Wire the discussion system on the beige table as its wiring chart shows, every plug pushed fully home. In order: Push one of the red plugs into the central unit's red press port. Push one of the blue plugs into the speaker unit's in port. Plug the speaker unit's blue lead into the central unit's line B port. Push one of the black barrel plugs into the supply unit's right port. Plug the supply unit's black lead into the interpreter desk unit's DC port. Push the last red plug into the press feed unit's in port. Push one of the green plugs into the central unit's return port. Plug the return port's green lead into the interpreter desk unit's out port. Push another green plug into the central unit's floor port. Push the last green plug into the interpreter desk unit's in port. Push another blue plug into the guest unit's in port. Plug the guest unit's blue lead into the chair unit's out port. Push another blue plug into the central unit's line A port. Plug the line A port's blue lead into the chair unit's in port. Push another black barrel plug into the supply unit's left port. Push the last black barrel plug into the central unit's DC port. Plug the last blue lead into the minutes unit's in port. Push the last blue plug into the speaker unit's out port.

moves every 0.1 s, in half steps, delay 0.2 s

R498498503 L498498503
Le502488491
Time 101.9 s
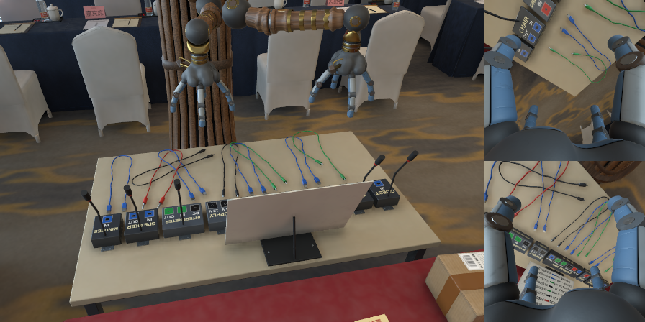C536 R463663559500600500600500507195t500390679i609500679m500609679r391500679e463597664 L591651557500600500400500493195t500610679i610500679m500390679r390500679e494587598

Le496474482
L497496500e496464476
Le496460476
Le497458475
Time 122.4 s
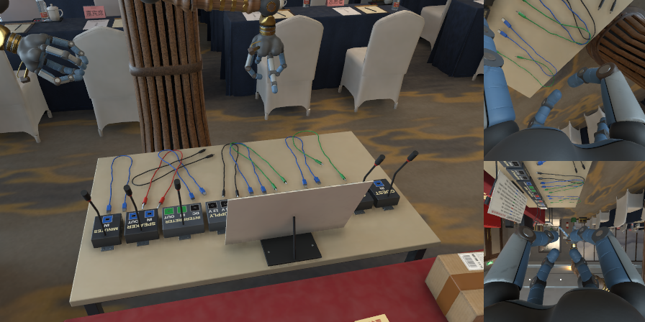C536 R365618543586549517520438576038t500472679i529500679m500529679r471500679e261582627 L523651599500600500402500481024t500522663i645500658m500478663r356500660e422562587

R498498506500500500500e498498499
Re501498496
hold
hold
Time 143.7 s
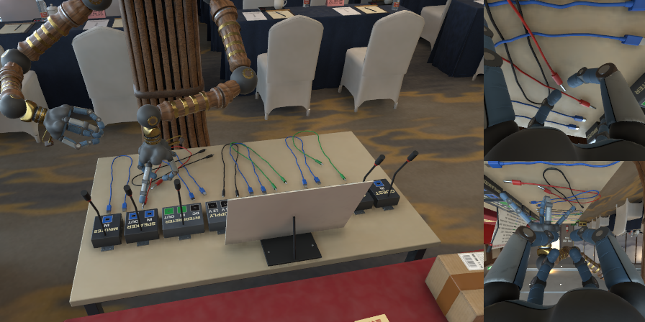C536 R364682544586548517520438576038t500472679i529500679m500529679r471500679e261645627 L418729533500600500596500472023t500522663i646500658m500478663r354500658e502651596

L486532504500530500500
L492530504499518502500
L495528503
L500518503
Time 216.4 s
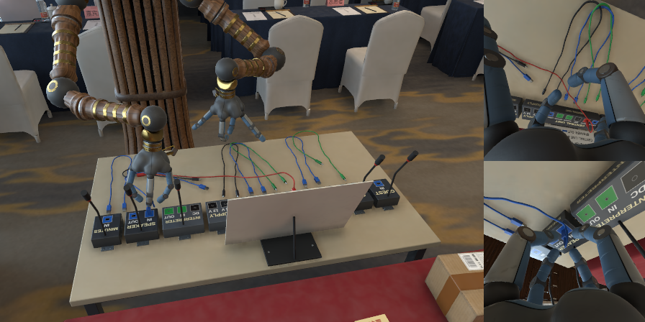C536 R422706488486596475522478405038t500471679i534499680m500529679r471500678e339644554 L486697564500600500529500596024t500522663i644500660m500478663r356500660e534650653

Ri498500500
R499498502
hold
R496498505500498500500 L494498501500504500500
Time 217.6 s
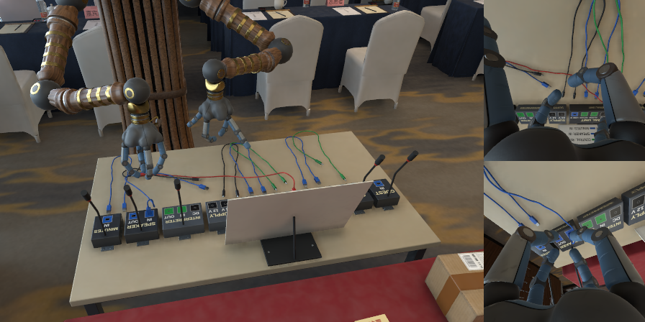C536 R416694503501598478549480415038t500471679i529500679m500529679r471500678e321649557 L474698561501600500559500581024t500522663i644500660m500478663r356500660e540637641

R455488531504464488500 L453498488500534500500
R449490523501464488500 L453498488500536500500
R445494518501466488500 L454500487500536500500
R445494515501466488500 L456500488498534499500
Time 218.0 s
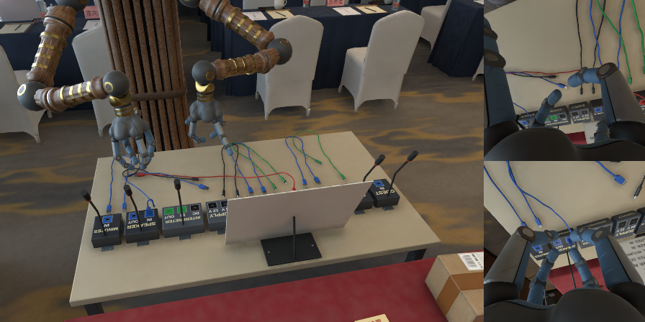C536 R408691511515597483568477430038t500471679i529500679m500529679r471500678e306652562 L465698558500600500579500562024t500522663i644500660m500478663r356500660e538634631

R446494516500466487500 L456500488499534502500
R445494515498466486500 L455500490499536502500
R445496515496466486500e438508540 L455498490500536500500
R445496515496468486500 L456498488500534500500
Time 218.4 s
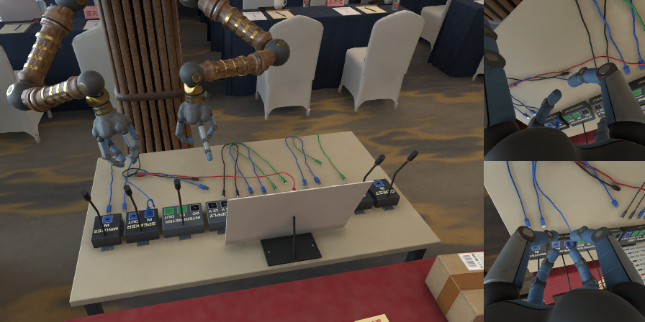C536 R397689515528595488581470450038t500471679i529500679m500529679r471500678e291656571 L455698555500600500592500538024t500522663i644500660m500478663r356500660e534632622

R445494515496468486500 L456498488500534500500e479484455
R448494515494468485500 L456500488500534500500e479484455
R446496513492468484500 L456500488499536502500e477486459
R445494515492468484500 L457500489499536502500
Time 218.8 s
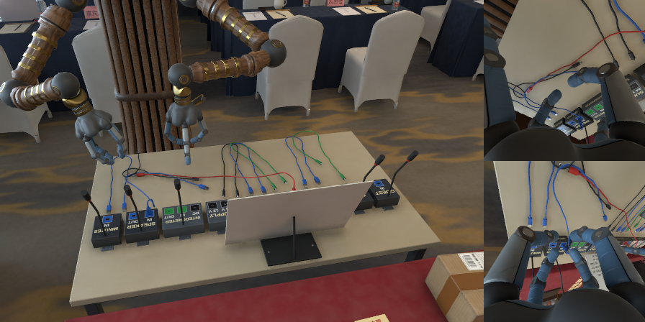C536 R384688519542591493588458477038t500471679i529500679m500529679r471500678e275660584 L444698552500600501600500508024t500522663i644500660m500478663r356500660e528628610

R446494516491470485500 L456498491500534500500
R448496515490470484500 L455498490500534500500
R448496515488470483500 L456498488499536502500
R448494515488470483500 L459500488499536502500
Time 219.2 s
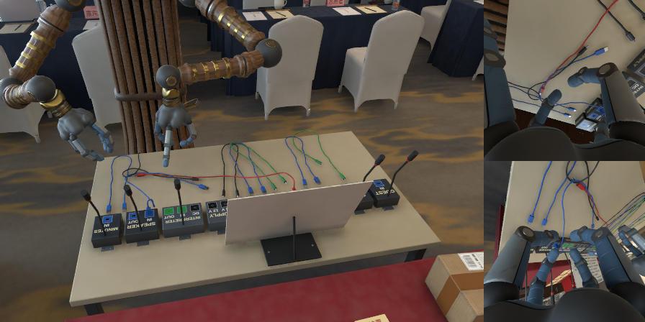C536 R373687522554584498584446501038t500471679i529500679m500529679r471500678e266662596 L434698549500600501598500480024t500522663i644500660m500478663r356500660e522625601

R448494515488470483500 L459500488497534500500
R448494515487472484500 L457500489497534500500
R448496515485474483500 L457500489500534500500
R448496515485474480500 L457498489500534500500
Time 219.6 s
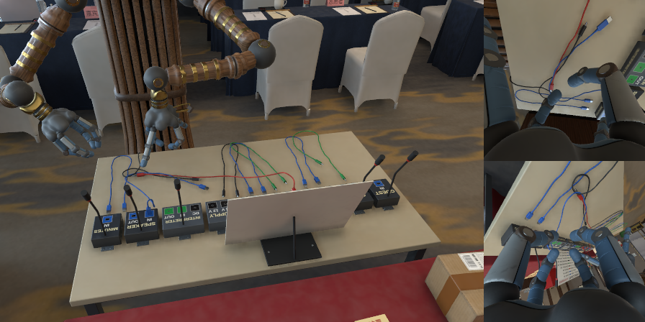C536 R361686525565576504573437526038t500471679i529500679m500529679r471500678e261665607 L424698546500600500589500454024t500522663i644500660m500478663r356500660e515623593

R448496515485474480500e486504530 L457498489499536502500e464502471
R449496516484474482500e486500524 L460500489499536502500e464504474
R449496516482474481500 L459500491500534500500
R449494516482476481500 L457498489500534500500
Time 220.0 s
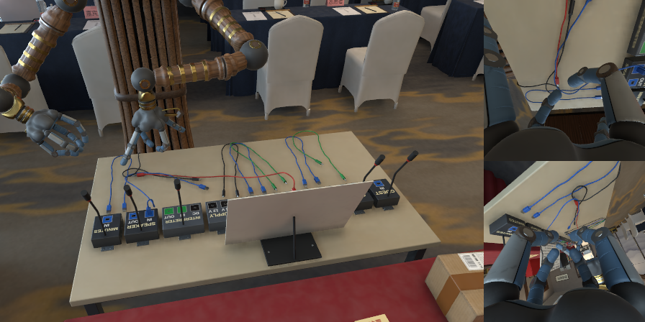C536 R349685528574567508556432547038t500471679i529500679m500529679r471500678e258667616 L414699543500600500573500431024t500522663i644500660m500478663r356500660e508622586

R449494516481478480500 L459498488499534502500
R450496514481478480500 L459498488499534502500
R450496514481478480500 L457500489499536502500
R455496515482480481500 L457500489499536502500
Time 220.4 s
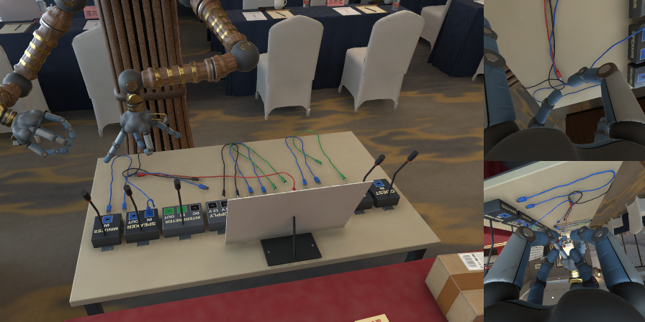C536 R339683531581557512538433564038t500471679i529500679m500529679r471500678e258669621 L406699540500600500555500416024t500522663i644500660m500478663r356500660e501621581

R471496510489488489500e495496503 L459498491499534502500
L460498489497534500500
L460500489498536499500
L462500490500532500500
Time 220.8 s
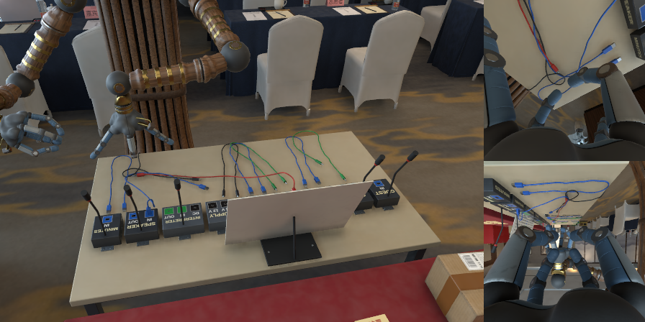C536 R330683534586548517520438576038t500471679i529500679m500529679r471500678e258669624 L395699537500600500526500403024t500522663i644500660m500478663r356500660e490618574

L475498496499518502500
L494498501499506502500
L503498502
hold
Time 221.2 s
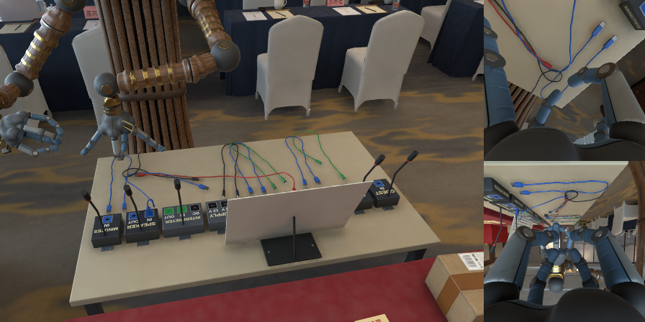C536 R330683534586548517520438576038t500471679i529500679m500529679r471500678e258669624 L388699535500600500507500400024t500522663i644500660m500478663r356500660e485617571

L500498503
hold
hold
R505498504 L503498502e500494497
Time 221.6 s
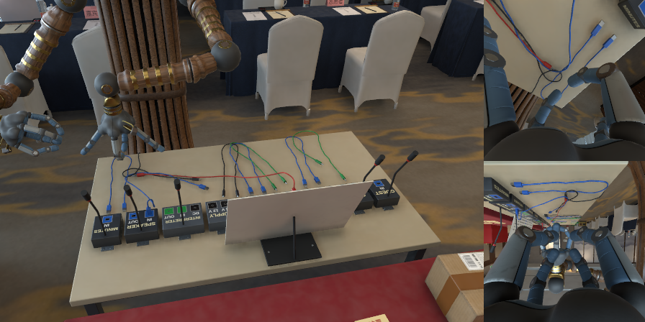C536 R330683534586548517520438576038t500471679i529500679m500529679r471500678e258669624 L388699535500600500507500400024t500522663i644500660m500478663r356500660e485617572

L505498504
R503498502
hold
hold
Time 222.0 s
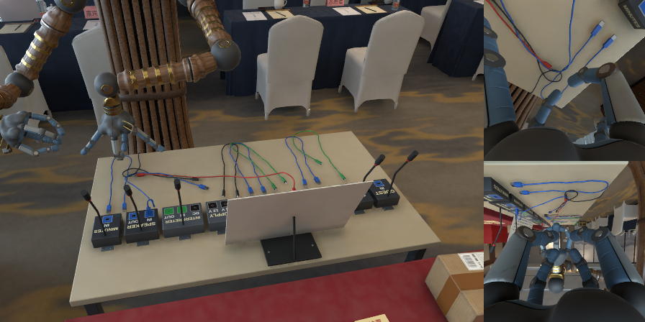C536 R331683534586548517520438576038t500471679i529500679m500529679r471500678e258669624 L388699535500600500507500400024t500522663i644500660m500478663r356500660e486616571

B500503500
B500511500
B500522500
B500533501
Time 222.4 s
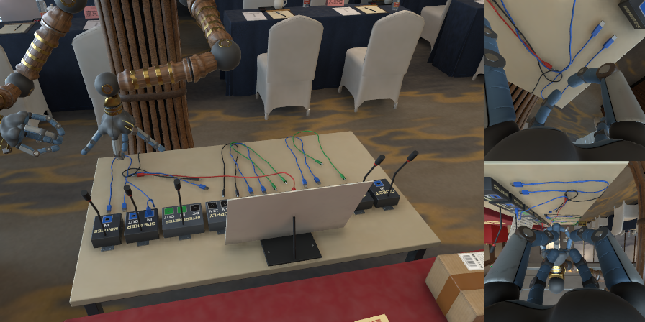C536 R332683534586548517520438576038t500471679i529500679m500529679r471500678e260669624 L390699535500600500507500400024t500522663i644500660m500478663r356500660e487616572

L508498503 B500543501
B500551501
B500557501
B500561501
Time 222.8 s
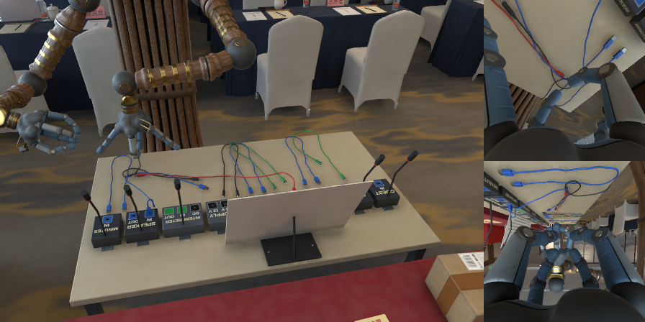C536 R351683537586548517520438576038t500471679i529500679m500529679r471500678e278670627 L409699539500600500508500400024t500522663i644500660m500478663r356500660e506616576

B500564501
B501564501
B501562501
B500557501
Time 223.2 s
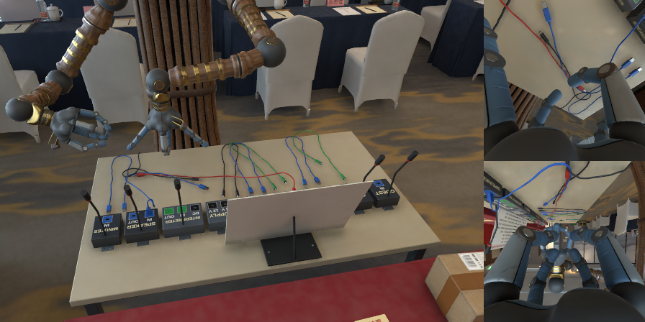C536 R375683542586548518519438576038t500471679i529500679m500529679r471500678e298670631 L433699543500600500508500400024t500522663i644500660m500478663r356500660e526616580

B500551501
B500544501
B500535501
B500524500
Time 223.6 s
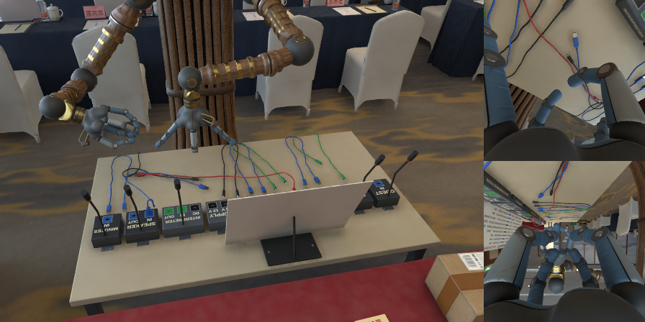C536 R402683547586548518519438576038t500471679i529500679m500529679r471500678e328669636 L460699548500600500508500400024t500522663i644500660m500478663r356500660e556616585

B500512500
hold
hold
hold
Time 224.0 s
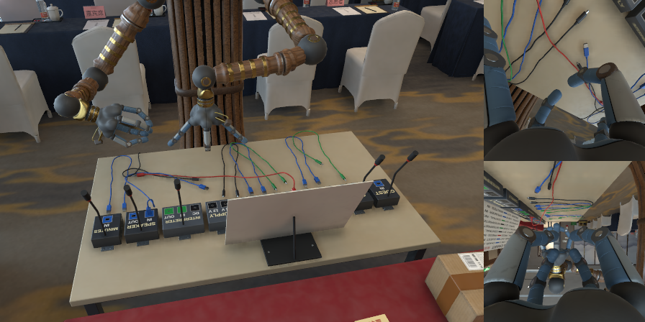C536 R409683548586548518519438576038t500471679i529500679m500529679r471500678e335669637 L467699550500600500508500400024t500522663i644500660m500478663r356500660e563616587

hold
hold
L507530495
R500498503 L506560489500502500500
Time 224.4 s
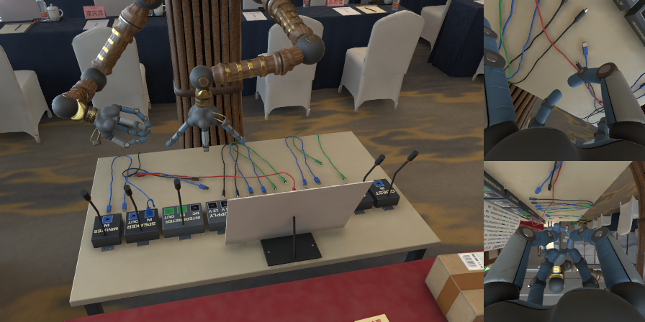C536 R408683548586548518519438576038t500471679i529500679m500529679r471500678e335669637 L466699550500600500508500400024t500522663i644500660m500478663r356500660e563616587

L505572491
L503572492
L501572498499500502500e488534509
L503566502e489528507
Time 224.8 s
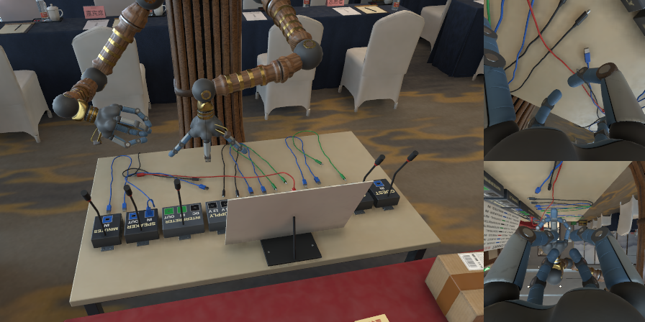C536 R408683548586548518519438576038t500471679i529500679m500529679r471500678e335669637 L467712547500600501507501400024t500522663i644500660m500478663r356500660e561621588

L503538502
L503510502
L502498501
hold
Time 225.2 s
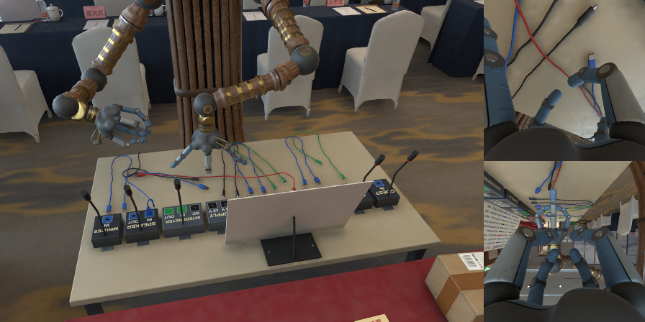C536 R408683548586548518519438576038t500471679i529500679m500529679r471500678e334670637 L467723547500600500507500400024t500522663i644500660m500478663r356500660e559627590

hold
hold
L512526504500486500500t500499499i502500498m500502499r498500498
L522550507500474500500t500495497i500500499m500507496r500500499
L521554509499474502500t500498499i502500498m500502499r497500498
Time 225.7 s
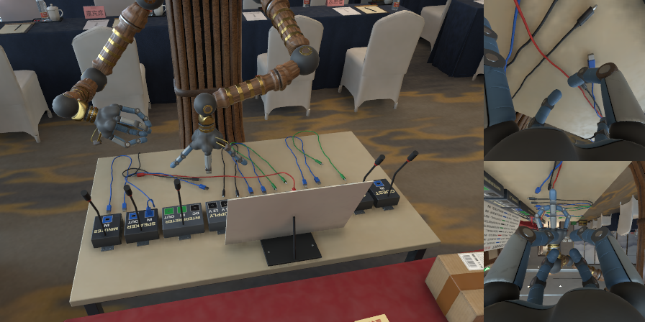C536 R408683548586548518519438576038t500471679i529500679m500529679r471500678e334670637 L467724547500600500509500400024t500522663i644500660m500478663r356500660e559628590

L516546505497476500500t500496498i501500499m500506497r498500499
L512540504500486500500t500500502i505500495m500499502r495500495
L508532503t500499500i504500496m500502499r498500498
L505516504t500501501i503500497m500497502r497500497
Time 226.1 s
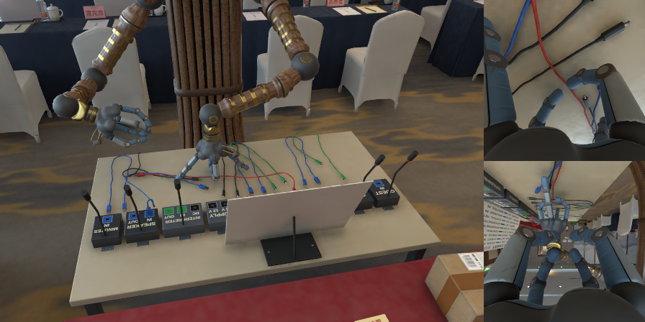C536 R408683548586548518519438576038t500471679i529500679m500529679r471500678e334670637 L471737548500600500528500404014t500518661i641500662m500484661r357500660e560637595

Lt500499502i505500495m500501502
L502506504t500498502m500502502r499500499
Lt500497502
Lt500497502m500503502
